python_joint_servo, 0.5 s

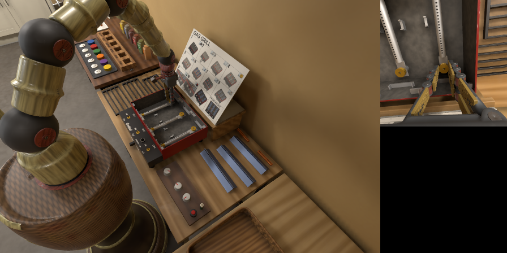R joints -14 43 26 80 0 30 32, 640 155 92, 1 0 -100, 31 95 0, 23. Torso joints 395. Base. Camera 79 -542 946, 45 43 -78, 69 -72 0
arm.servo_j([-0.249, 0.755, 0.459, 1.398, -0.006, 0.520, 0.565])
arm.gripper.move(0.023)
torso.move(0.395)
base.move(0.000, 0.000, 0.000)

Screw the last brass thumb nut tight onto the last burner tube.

arm.servo_j([-0.248, 0.760, 0.459, 1.394, -0.007, 0.519, 0.565])
arm.gripper.move(0.038)
